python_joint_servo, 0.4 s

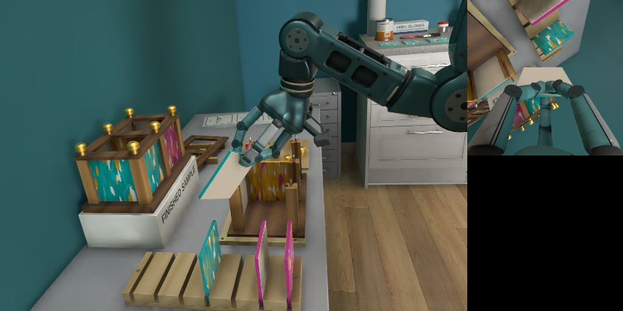R joints -60 2 119 -6 -113 -42, 246 365 224, 2 70 -71, -22 70 68, 2, tips 0 -7 151, 6 3 151, -12 7 153. Torso joints 833. Base. Camera -408 473 525, 91 -12 -40, -18 -98 -11
arm.servo_j([-1.044, 0.044, 2.082, -0.097, -1.964, -0.725])
arm.gripper.move(0.002)
arm.move_thumb(0.000, -0.007, 0.151)
arm.move_index(0.006, 0.003, 0.151)
arm.move_middle(-0.012, 0.007, 0.153)
torso.move(0.833)
base.move(0.000, 0.000, 0.000)

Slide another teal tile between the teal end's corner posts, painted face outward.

arm.servo_j([-0.985, 0.098, 2.088, -0.233, -1.878, -1.391])
arm.gripper.move(0.016)
arm.move_thumb(0.000, 0.012, 0.139)
arm.move_index(-0.017, -0.010, 0.133)
arm.move_middle(0.016, -0.009, 0.132)
